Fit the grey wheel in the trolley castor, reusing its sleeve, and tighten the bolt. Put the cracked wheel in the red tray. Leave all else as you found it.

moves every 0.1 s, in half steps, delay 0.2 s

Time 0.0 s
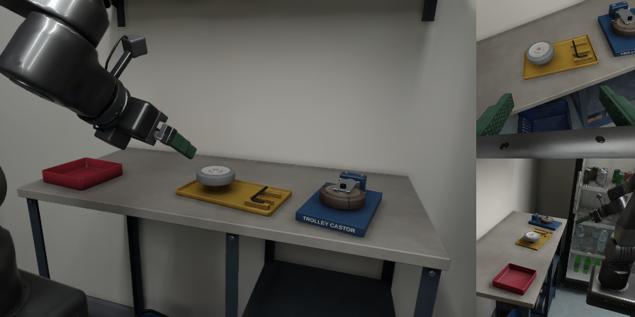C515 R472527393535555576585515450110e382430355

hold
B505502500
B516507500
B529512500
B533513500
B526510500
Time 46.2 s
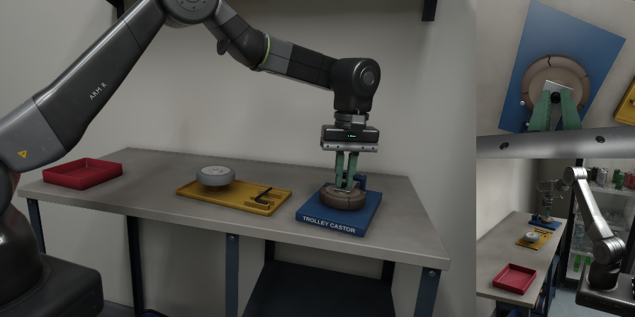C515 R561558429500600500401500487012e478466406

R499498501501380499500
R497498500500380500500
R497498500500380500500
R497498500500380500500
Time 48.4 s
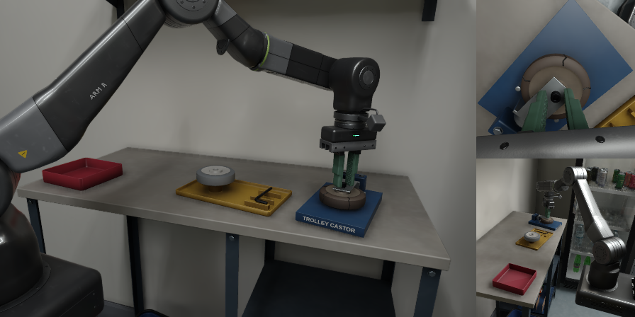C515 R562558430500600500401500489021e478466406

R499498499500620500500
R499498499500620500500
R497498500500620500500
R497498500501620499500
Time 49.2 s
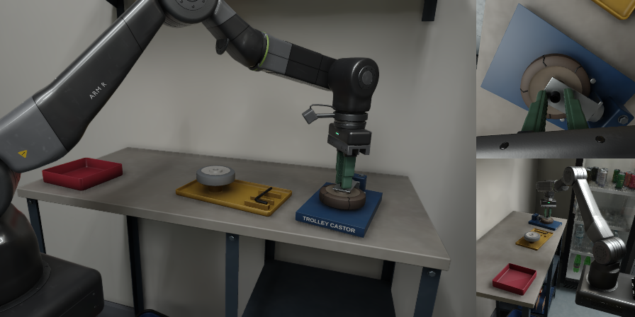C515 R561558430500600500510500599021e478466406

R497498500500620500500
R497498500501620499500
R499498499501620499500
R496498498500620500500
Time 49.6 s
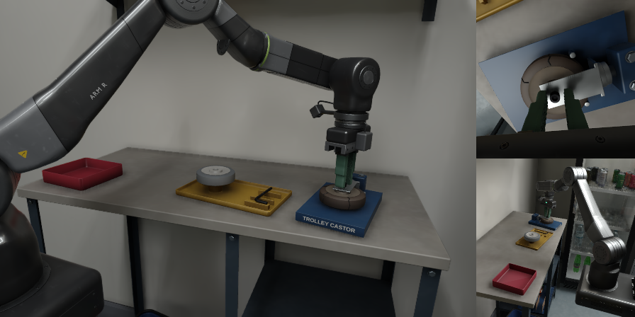C515 R562558430500600500584500554021e478466406

R497498500500620500500
R499498499500620500500
R499498499500620500500
R497498497500614500489
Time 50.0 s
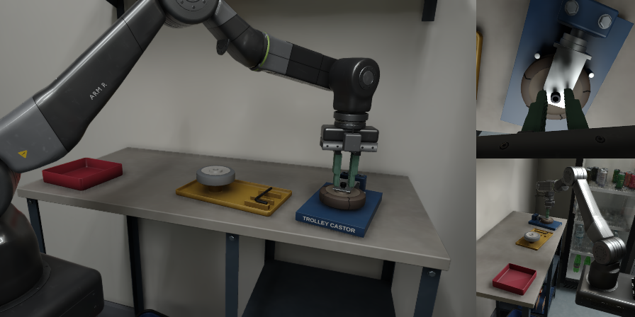C515 R562558430500600500595500469021e478466406

R497498500501574499500
R497498500501530499500
R497498500500506500500
R499496499500492500500
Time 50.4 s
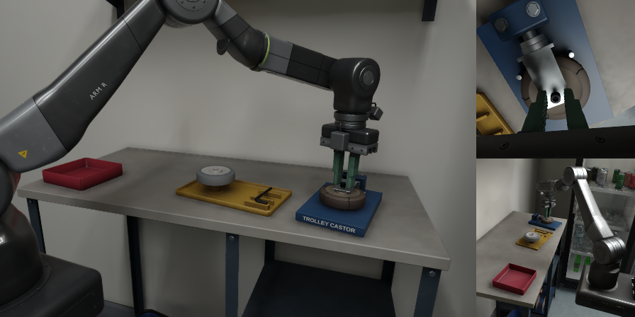C515 R562558430500600500564500423021e478466406

R497496500500450500500
R497496500499406499500
R499496499499384499497
R499496499500380500500
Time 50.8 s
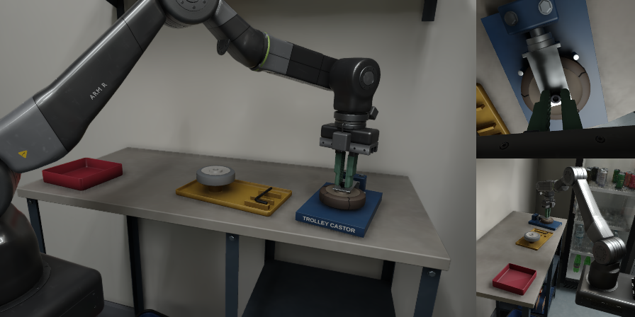C515 R562558430500600500587500450012e478466406

R499496499500380500500
R499496499500380500500
R499496499500380500500
R499496499500380500500
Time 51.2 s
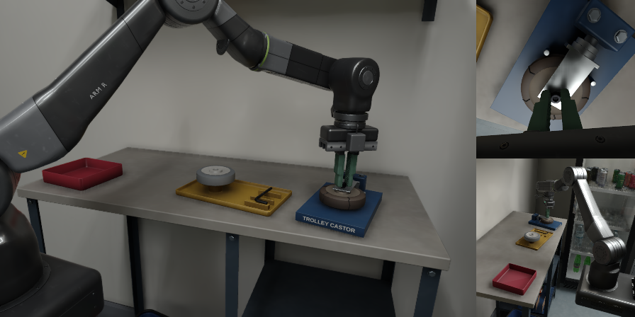C515 R561558430500600500593500536012e478466406

R499496499500380500500
R499496499500380500500
R499498499501380499500
R500498500501380499500
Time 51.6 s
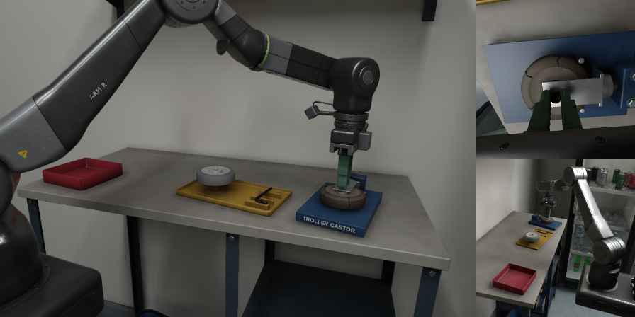C515 R561558430500600500520500598012e478466406

R500496500500380500500
R500496500499378499500
R500496500500378497500
R500496500501380499500
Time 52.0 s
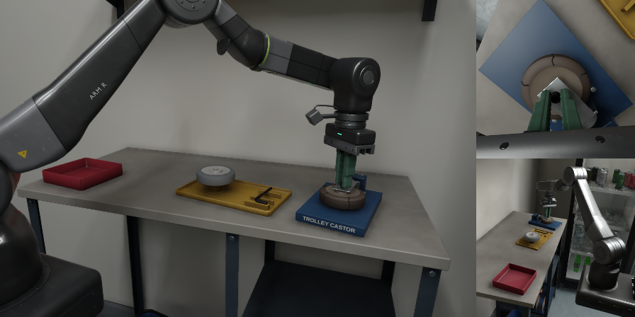C515 R561558430500600500444500583012e478466406

R500496500500380500500
R500496500499380499500
R499496501500380497500
R497496500501380499500
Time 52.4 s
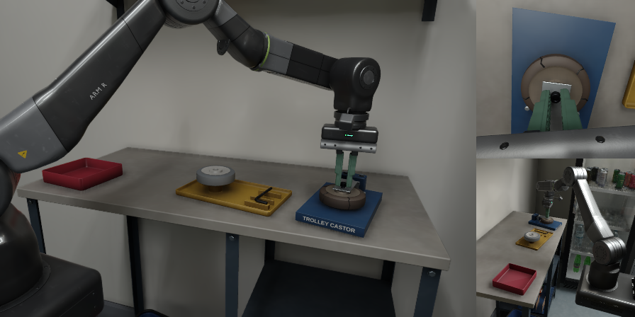C515 R561558430500600500400500509012e478466406

R497496500500380500500
R497496500500380500500
R497496500500380500500
R497496500501380499500
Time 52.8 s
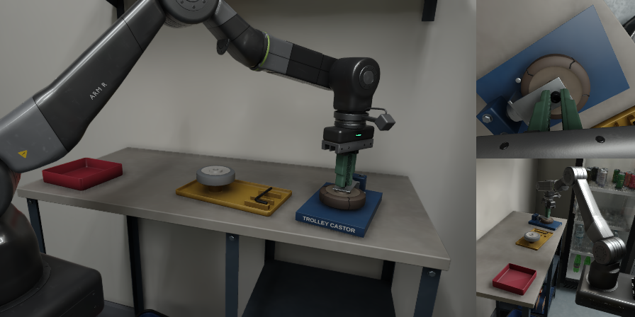C515 R562558430500600500431500428012e478466406

R497496500501380499500
R497496500500388500509
R497498500500428500500
R497498500500470500500
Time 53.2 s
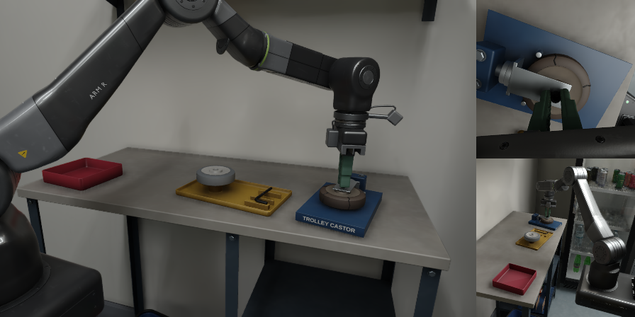C515 R562558430500600500511500401012e478466406

hold
R499498499
hold
hold
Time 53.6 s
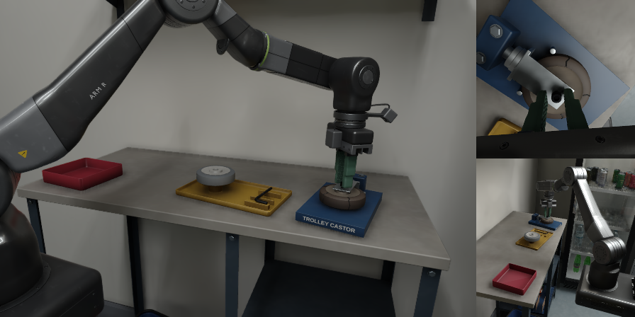C515 R562558430500600500524500403021e478466406

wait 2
R497498500500550500500
R497498500500600500500
R499498499501618499500
R497498497501618499500
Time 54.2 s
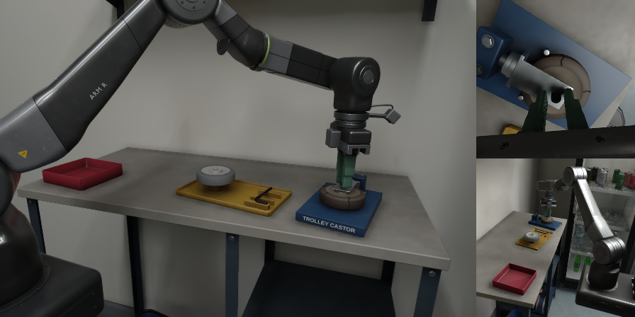C515 R562558430500600500488500401021e478466406

R496496498500620500500
R497496500500620500500
R497498500500620500500
R499498499500620500500
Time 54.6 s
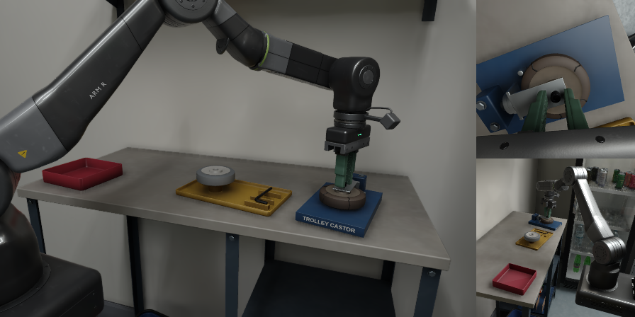C515 R562558430500600500415500447021e478466406

R499498499500620500500
R499498499500620500500
R496498498500620500500
R497498500500620500500
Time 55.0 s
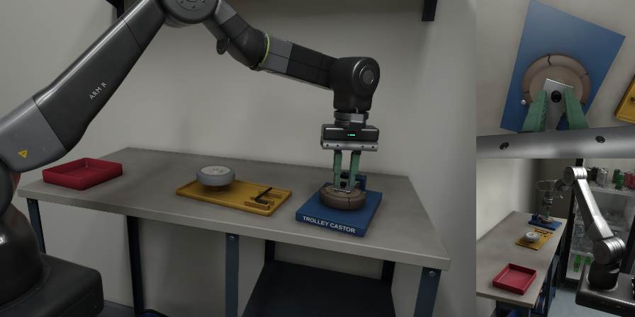C515 R562558430500600500410500543021e478466406

R497498500501620499500
R499498499501620499500
R497498497500620500500
R499498499501620501500
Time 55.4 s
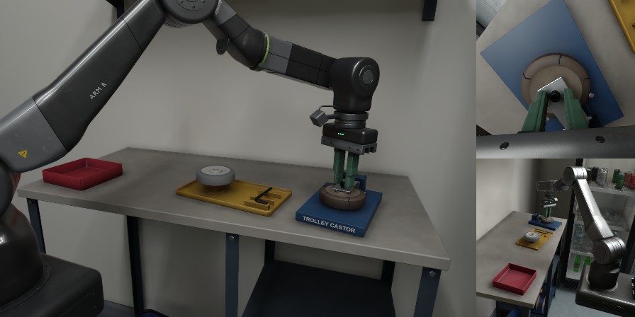C515 R562558430500600500466500594021e478466406

R497498500501620499500
R496498498500620500500
R497496500500620500500
R499498499500622500500
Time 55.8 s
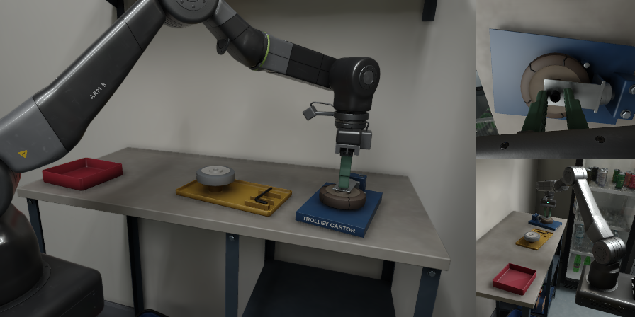C515 R561558430500600500552500585021e478466406

R497498500501620499500
R497498500501620499500
R497498500500620500500
R499498499500620500500
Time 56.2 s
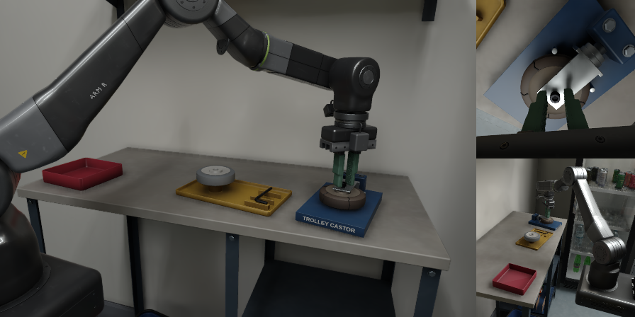C515 R562558430500600500599500513021e478466406

R499498499500620500500
R497496497501612499489
R496498498501572499500
R496498498500530500500
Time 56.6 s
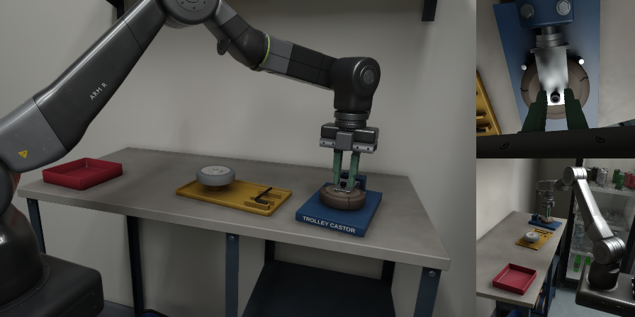C515 R562558430500600500573500432021e478466406

hold
R499498499500492500500
R497498500500450500500
R497498500500406500500
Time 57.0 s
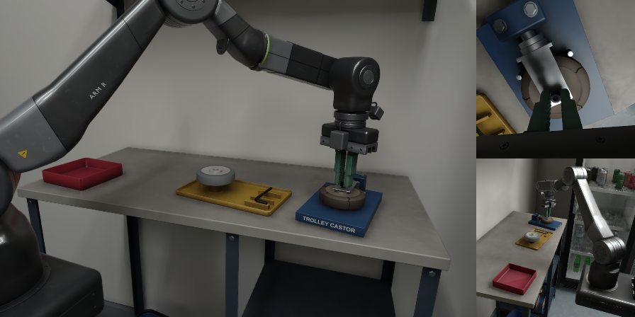C515 R561558430500600500566500424012e478466406

R497498500500384500497
R499498499500380500500
R499498499500380500500
R499498499500380500500
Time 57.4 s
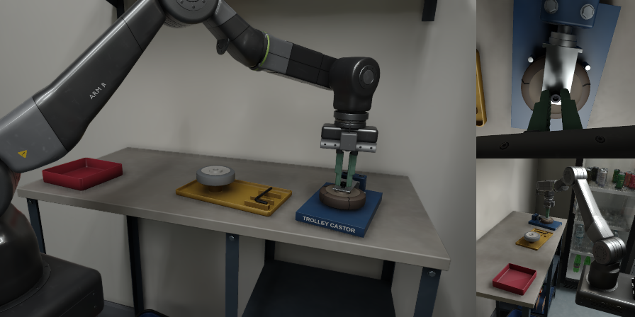C515 R561558430500600500600500492012e478466406

R497498500500380500500
R497498500500380500500
R497498500500380500500
R497498500500380500500
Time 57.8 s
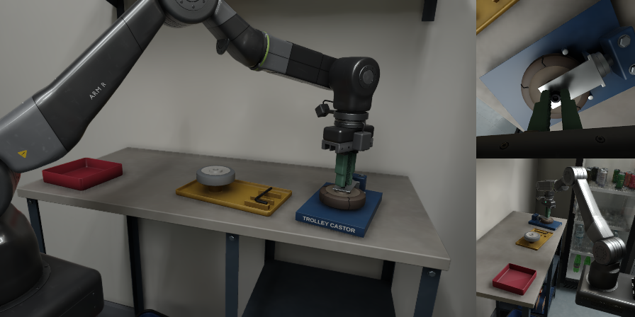C515 R561558430500600500568500573012e478466406

R499498499500380500500
R499498499500380500500
R499498499500380500500
R497498500500380500500
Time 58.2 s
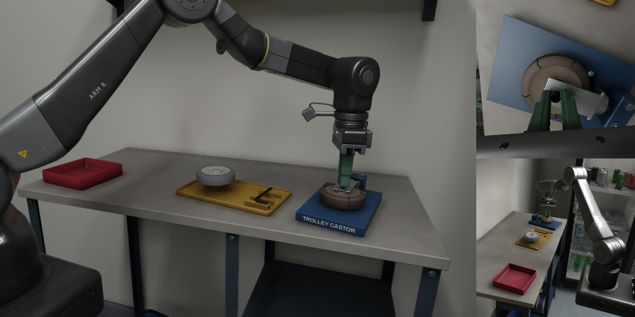C515 R561558430500600500486500599012e478466406

R497498500500380500500
R497498500500380500500
R497498500500380500500
R499498499500380500500
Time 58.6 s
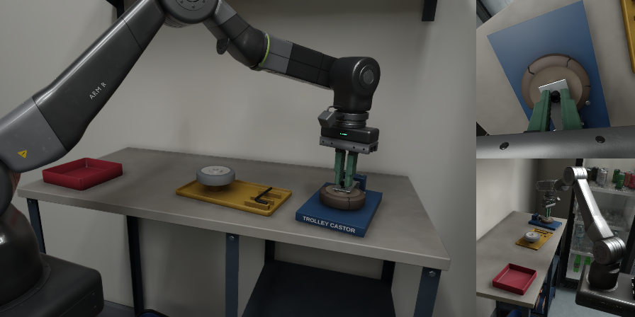C515 R561558430500600500414500551012e478466406

R499498499500380500500
R499498499501380499500
R497498500501378499500
R497498500499378499500
